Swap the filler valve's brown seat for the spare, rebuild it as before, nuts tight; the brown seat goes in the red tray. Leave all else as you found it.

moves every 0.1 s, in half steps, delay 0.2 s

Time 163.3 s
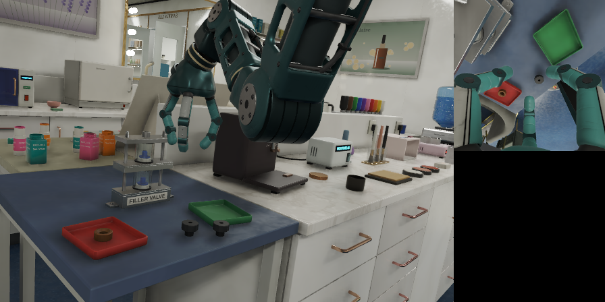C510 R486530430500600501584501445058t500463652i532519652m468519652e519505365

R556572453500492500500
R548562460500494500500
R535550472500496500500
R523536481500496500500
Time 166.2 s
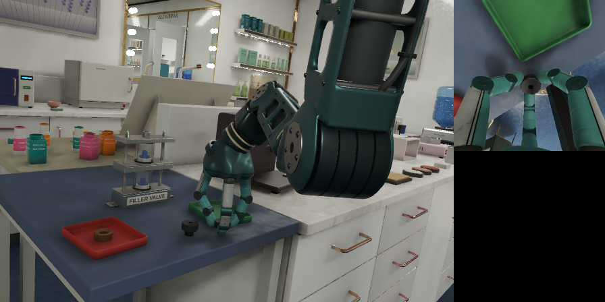C510 R505562414500600500590500456024t500482651i519511651m481511651e528512340

R492478506500498498500
R484480507
R475474511498496500500
R459458520498492502500
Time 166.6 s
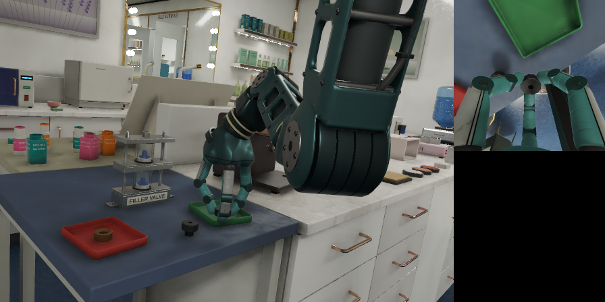C510 R504556414500600500590500456024t500482651i519511651m481511651e528512342

R442440531500490500500
R428430537500490500500
R422426540500488500500
R418426542500488500500
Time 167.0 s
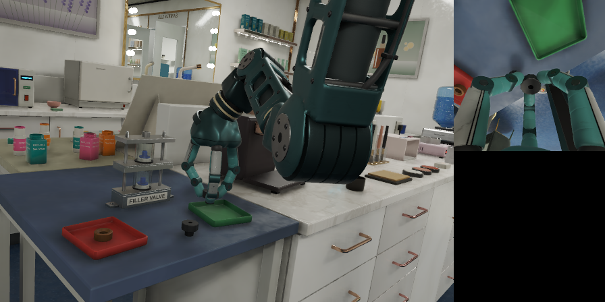C510 R496548418500600500592500461024t500482651i519511651m481511651e525510350

R416428544500488500500
R412434546500486502500
R412440546500486502500
R414450546500488502500
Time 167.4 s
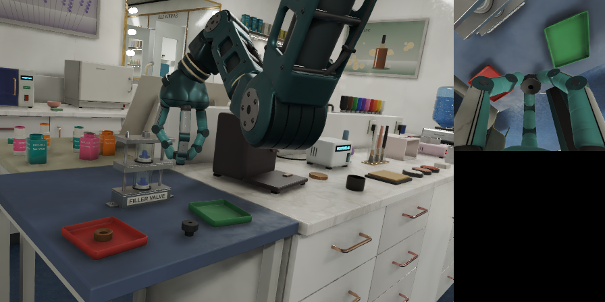C510 R477530428501600500595499470024t500482651i519511651m481511651e513501370

R418458544500488500500
R432470537500490500500
R449482528502492502500
R463500520502494502500
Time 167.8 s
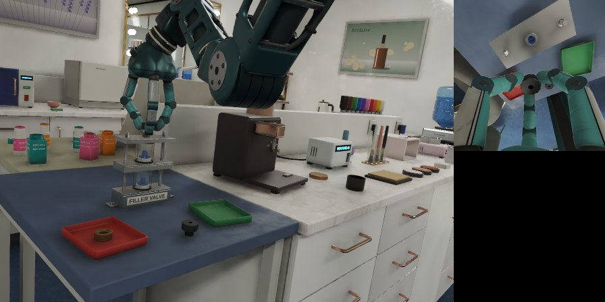C510 R459521437501600499598499479024t500482651i519511651m481511651e502490382

R473512515
R484512509500498500500
hold
hold
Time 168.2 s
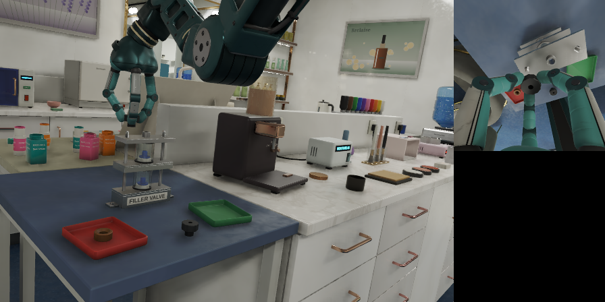C510 R452521441500600500598500482024t500482651i519511651m481511651e499486385

hold
R500506498
R498512500
R498518500
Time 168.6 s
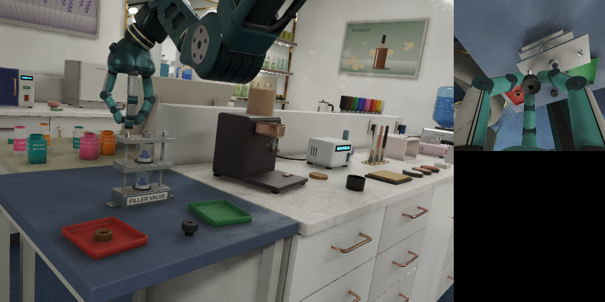C510 R451521442500600500599500483024t500482651i519511651m481511651e499486385

R498516500
R500512498
hold
hold
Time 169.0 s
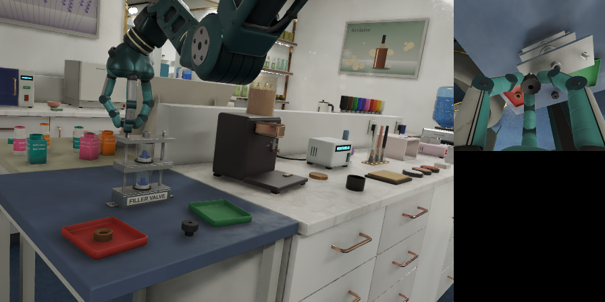C510 R451524442500600500599500483024t500482651i519511651m481511651e499487384

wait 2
R502500498t500518490i476487486m523487486
R502502498t500506497i491495496m509495496
Rt500499500i501500500m499500500
R502502500500500500500t500499500
R500502500t500499500i501501500m499501500
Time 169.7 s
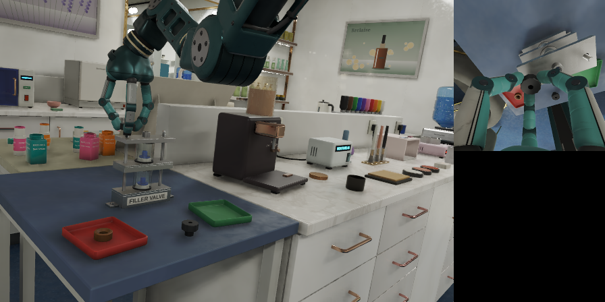C510 R451525442500600500599500483025t500481651i519511651m481511651e499487384

Rt500498500i502501500m498501500
Rt500493500i505503500m495503500
R504500494t500486500i510506500m490506500
R520498469t500489501i508504501m492504501
R535496448i504502501m496502501
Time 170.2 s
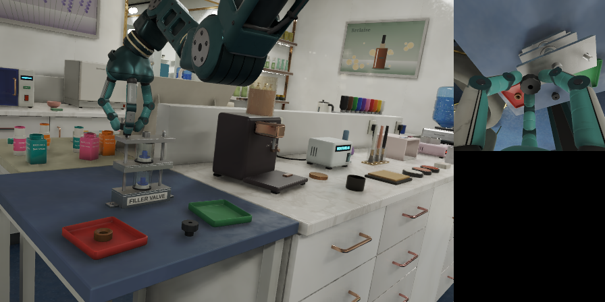C510 R451525442500600500599500483035t500475652i523513652m477513652e499487384

R536498466
R526498501
R509498522500498500500
R497500528
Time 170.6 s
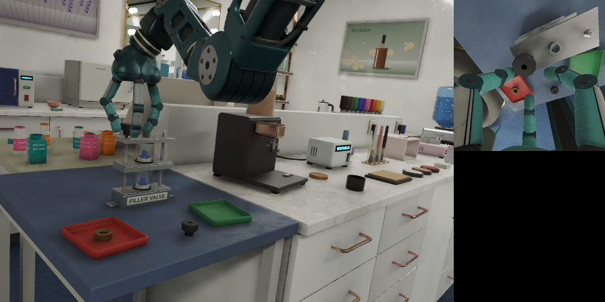C510 R456525435500600500599500483051t500466653i529517652m471517652e503493378

R496500534500498500500
R504500536t500504499i501500500
R512500533500498500500
R519500527t500509498
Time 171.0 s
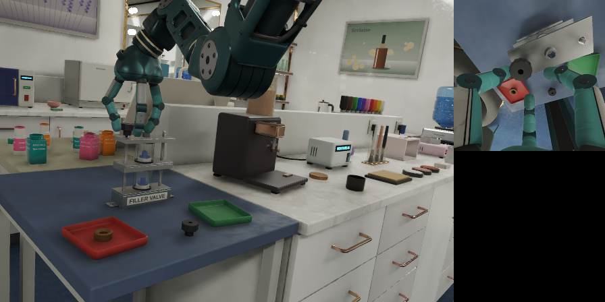C510 R456525439500600499599500486054t500461654i529517653m471517652e503489383

R523502519502498498500t500511498
R527502513500498498500t500513497
R526502503t500513497
R524502493498496500500t500513497
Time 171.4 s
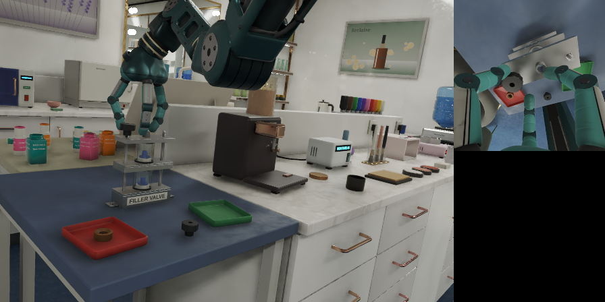C510 R458525444500600500599500487055t500459654i529517653m471517652e503488385

R519502483500494500500
R515500479
R509502476500496500500t500499500
R503502478t500497501
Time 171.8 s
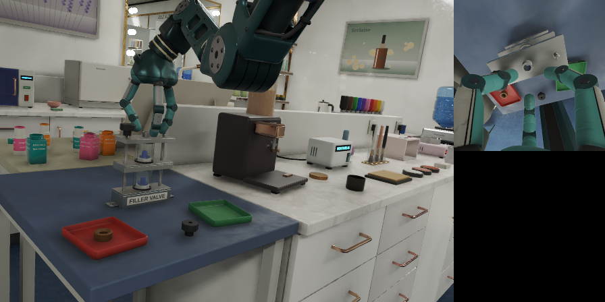C510 R463525445500600500599500488046t500473651i529517653m471517652e506489385

R497502478500496498500t500495501
R493500478500496498500t500493502
R487500481t500491502
R483500485500496500500t500491502
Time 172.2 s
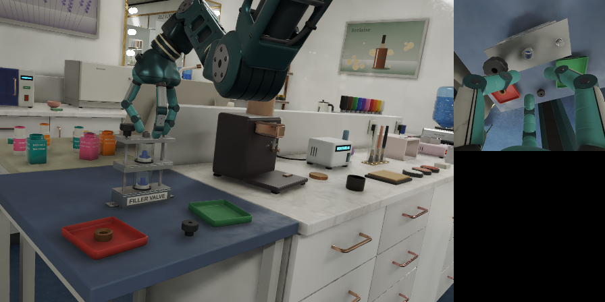C510 R464525440500600500600500491045t500475650i529517653m471517652e507492382

R476500491t500490503
R474500499500498500500t500490503
R475500511500498500500t500490502
R479500517500498500500
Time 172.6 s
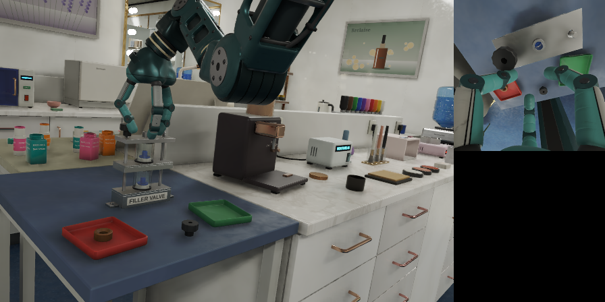C510 R461525436500600500600500493048t500469652i529517653m471517652e505493380

R483500525500498500500t500495501
R489498529500498500500
R498500532500498500500t500502500
R504500532t500504500
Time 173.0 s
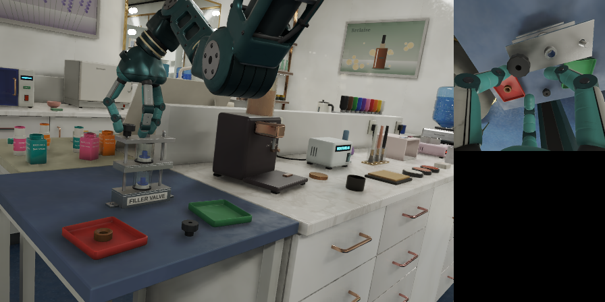C510 R457525438500600500600500496055t500459654i529517653m471517652e503489383

R511500529502498500500t500507499
R517500525t500509498
R521502519500498498500t500511498
R525504511500498498500t500513497
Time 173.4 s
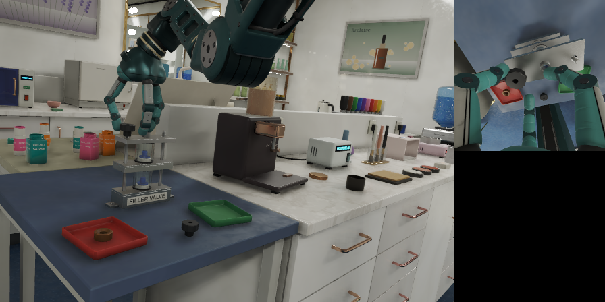C510 R457525443500600500600500498056t500457654i529517652m471517652e503487386

R528504501500496500500t500514497
R526504491t500513497
R521502481498496498500
R513500475500494498500
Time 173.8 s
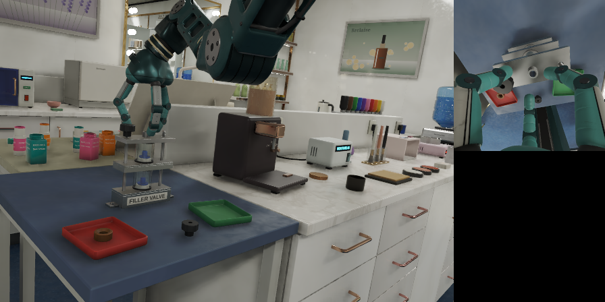C510 R462525447499600501600501499050t500467652i529517652m471517652e505486387

R507500474t500500501
R501502476500496500500t500497501
R495502478t500494502
R491502480500496500500t500492502
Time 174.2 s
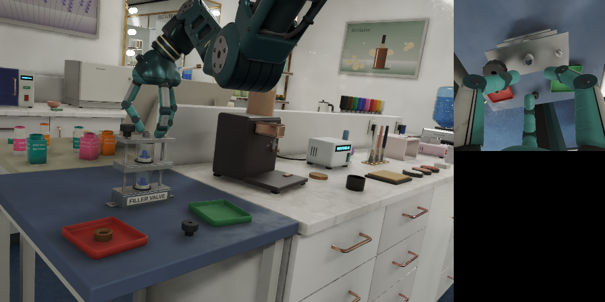C510 R464525442500600500600500502045t500475650i529517652m471517652e507490384

R487500483t500491502
R481500487t500490503
R476498495500498500500t500490502
R474498505500496500500t500490502
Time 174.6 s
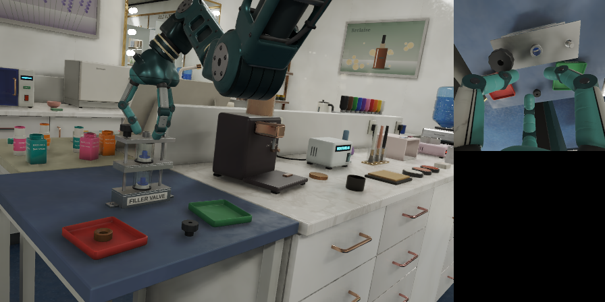C510 R463525438500600500600500504047t500472651i529517652m471517652e506491382

R477498515
R481496521500498500500t500495501
R487496525502498500500
R491498528502498500500t500502500
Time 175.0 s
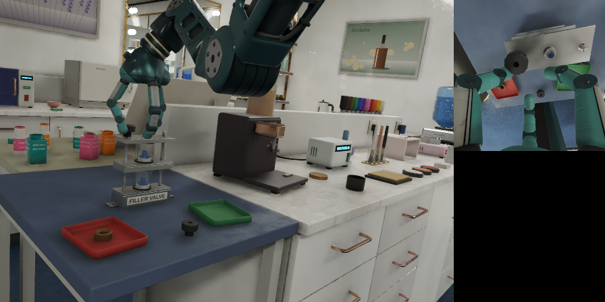C510 R459525438500600499600500507054t500461653i529517652m471517652e503489384

R497498522t500505500
Rt500507499
Rt500508499
Rt500510498
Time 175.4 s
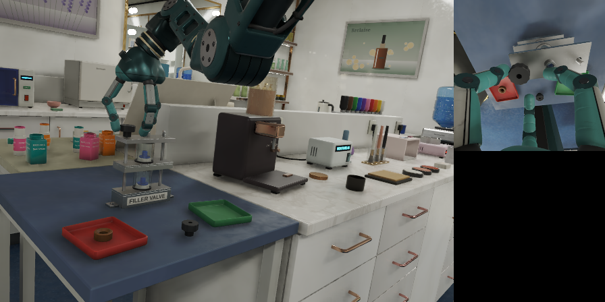C510 R456525441500600500600500509055t500458654i528516652m471517652e502486386

Rt500511498
R504500508t500512497i502501501
R491500520t500513497
R484500531t500513497
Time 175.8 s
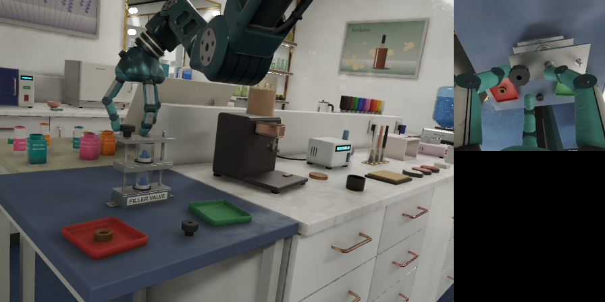C510 R456525441500600500600500508054t500460654i528516652m471517652e502486386

R501500524t500512497
R526500509t500508497
R534502506500500500500t500505498
R532504506498498498500i500500499
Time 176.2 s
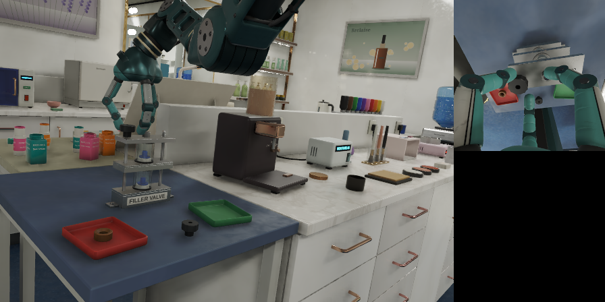C510 R455525445500600500600500508049t500468652i530517653m471517652e501483389

R530504501498496498500
R530506495
R525504487500496500500t500504499
R517502483500494500500t500499500
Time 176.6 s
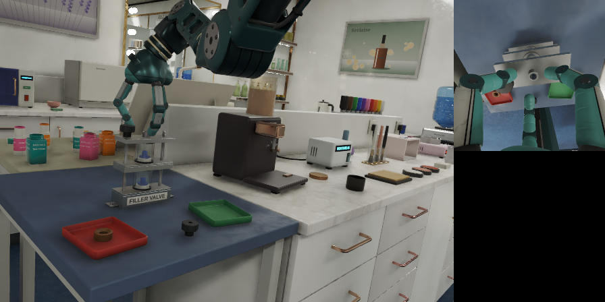C510 R461526447500600500600500509046t500473650i530517652m471517652e504484390

R511502480t500497501
R507502478500496500500t500495502
R501502476t500493502
R497502476498496498500t500492503
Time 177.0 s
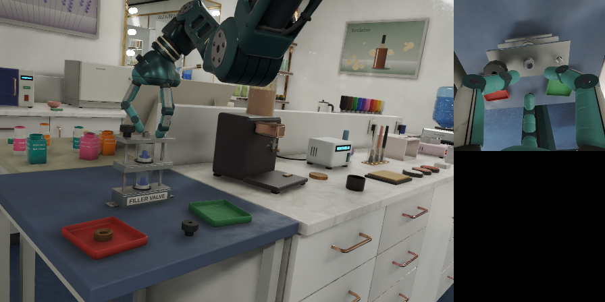C510 R464526444500600500599500511045t500475650i530517652m471517652e506486388

R489502477t500490503
R481500481500496500500t500490503
R475498489t500490502
R472494499500498500500t500490502
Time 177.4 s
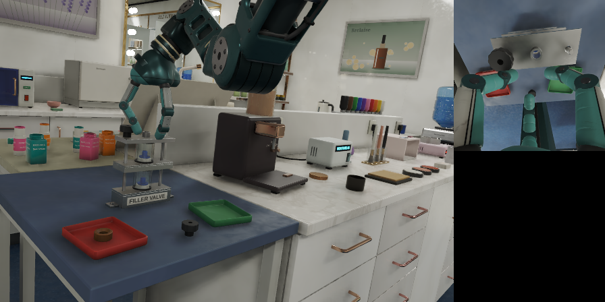C510 R464526439500600500599500513047t500471651i530517652m471517652e506489385

R472494509500498500500
R475496517502498500500t500495501
R481498519502498500500t500499500
R487498521t500501500
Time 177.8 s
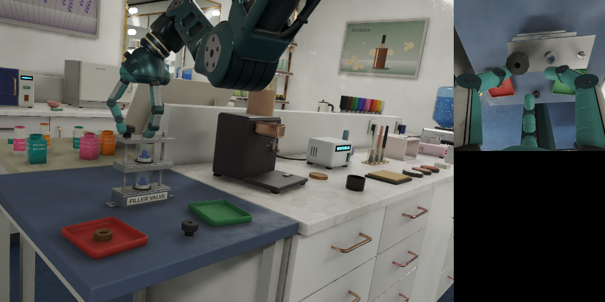C510 R458525439500600499599500516054t500461654i530517652m471517652e503488385

R491498524500498500500t500503499
R495498528t500504499i500500501
R499498530502500500500t500505499
R502498532t500506499i502501502
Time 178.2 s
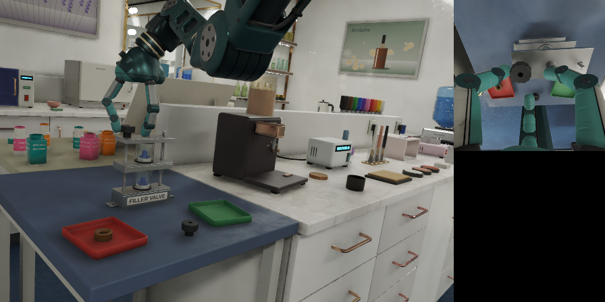C510 R456525441501600499598500519053t500460654i527516651m471517652e501484388

R508502532502500500500t500508498i503501501
R511504527t500509498
R501506530t500511498
R487504525t500512498i501501500
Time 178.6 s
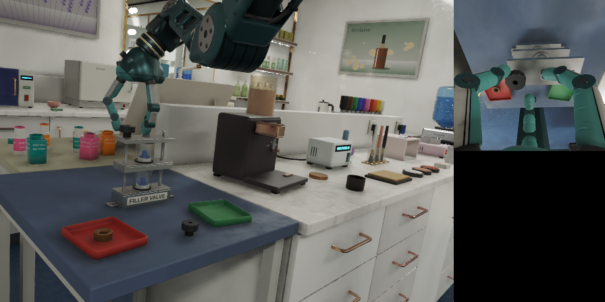C510 R456525446500600500598500520054t500460653i528516652m471517652e501481391

R477500489
R474500451t500500499
R480500451t500496501
Rt500495501
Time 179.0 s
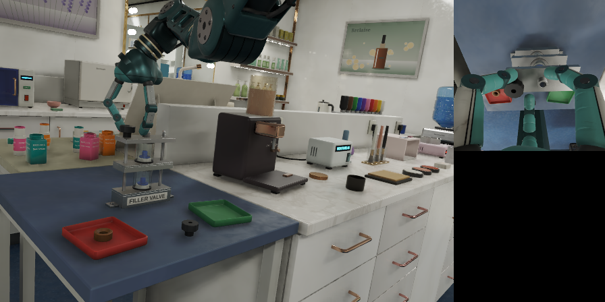C510 R453526444500600500598500519048t500471651i530517652m471517652e499481390

R498498496
hold
hold
R502500502
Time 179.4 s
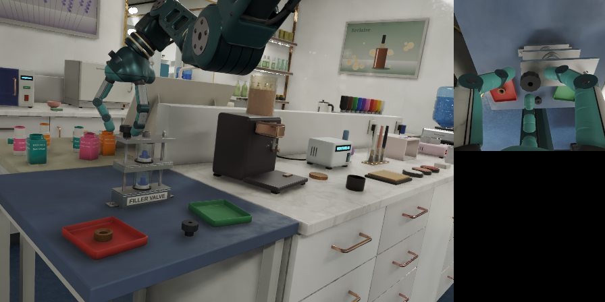C510 R452526441501600500598499519051t500466652i529517652m471517652e499483388

R500500500
R506498490
R521494473
R531496477
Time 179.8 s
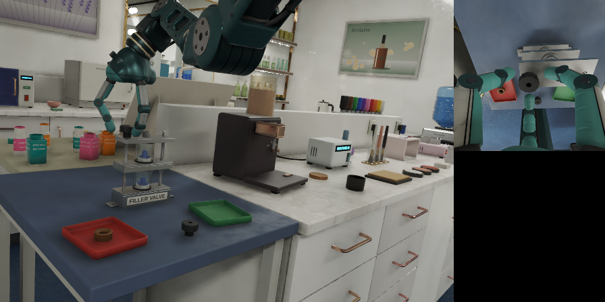C510 R452526441501600500598500519051t500466652i529517652m471517652e499483388

R528498501
R517498519
R503500520
R495500524
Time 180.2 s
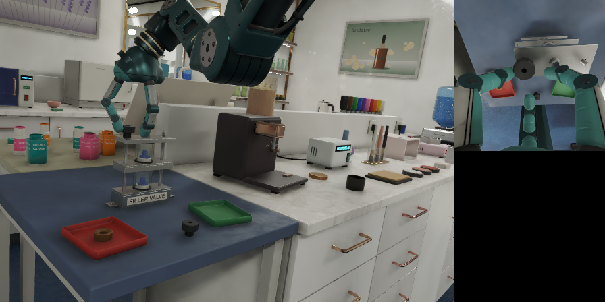C510 R457525439500600500598500519052t500465653i529517652m471517652e502487386

R495500528t500504499
R498500534
R502500532t500506499
R508502532t500508499
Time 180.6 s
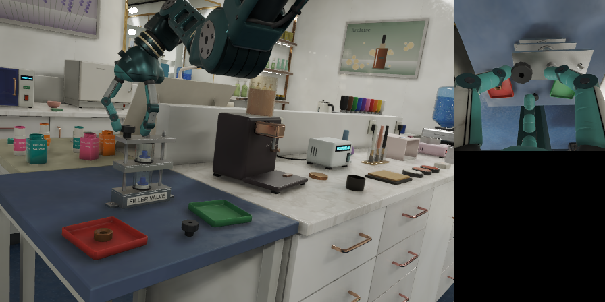C510 R456525441501600499598500521053t500462653i529517652m471517652e501483389

R513504529t500510498
R507504528502502500500t500511498
R495506530t500513497
R482504507t500511497
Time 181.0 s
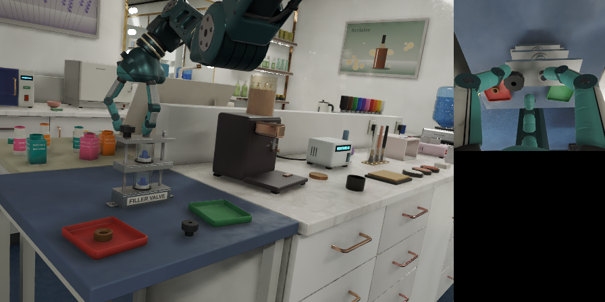C510 R456525447500600500598500520053t500462653i529517652m471517652e501480392

R474500463t500503499
R475500445t500496501
R484500461t500494502
hold
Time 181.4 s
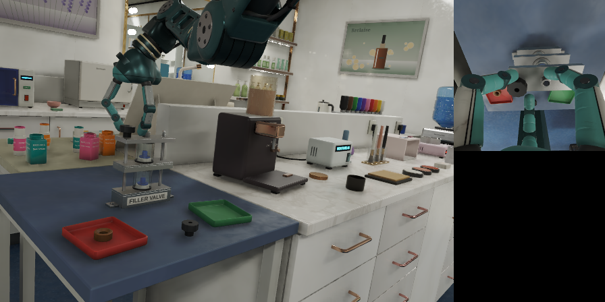C510 R453526445500600500598500519047t500472651i529517652m471517652e499480391

hold
hold
hold
R502500500
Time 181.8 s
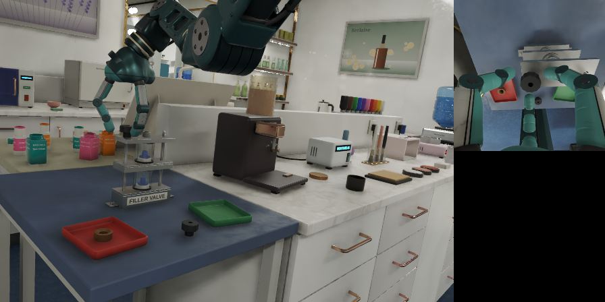C510 R451526441500600500598500519050t500467653i529517652m471517652e499483388

R500500500
hold
hold
R500500502
